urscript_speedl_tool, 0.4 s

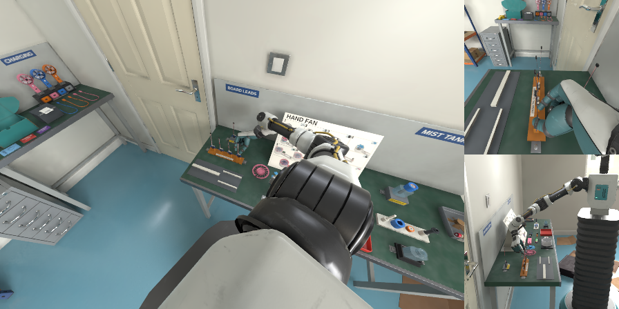R 33 658 540, -35 83 -44, -77 2 64, 7, tips 15 31 125, 15 63 126, 7 43 74, -10 40 66, -22 39 60. Base. Head -48 52. Camera 1540, 0 79 61, 100 0 0

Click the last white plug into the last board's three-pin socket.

speedl(in_tool([-0.003, -0.007, 0.005, -0.40, -0.08, 0.54]), a=5)
rq_move(235)
set_thumb([0.000, 0.000, 0.000])
set_index([0.000, 0.000, 0.000])
set_middle([0.000, 0.000, 0.000])
set_ring([0.000, 0.000, 0.000])
set_little([0.000, 0.000, 0.000])
set_base([0.000, 0.000, 0.000])
set_head([0.00, 0.00])
